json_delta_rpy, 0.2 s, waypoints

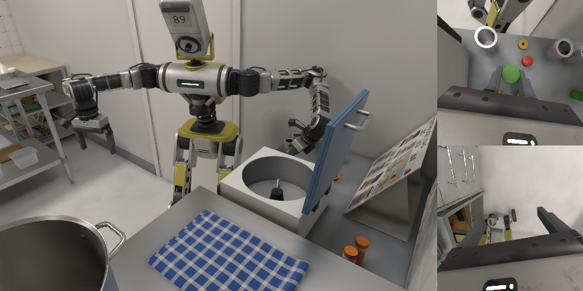R 450 -220 217, 0 0 -100, 2 -100 0, 110. L 98 417 79, -27 -46 -85, -87 50 0, 33. Base. Camera 1125 452 714, -82 -27 -51, -30 95 -3

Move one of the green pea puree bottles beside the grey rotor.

{"right": {"position": {"x": -0.6, "y": -0.6, "z": 0.3}, "rotation": {"roll": 0.0, "pitch": 0.0, "yaw": -0.9}}, "left": {"position": {"x": 0.3, "y": -0.3, "z": -3.6}, "rotation": {"roll": 0.1, "pitch": -0.1, "yaw": 0.0}, "grip": 0.00}, "base": {"forward": 0.0, "left": 0.0, "turn_left": -0.1}}
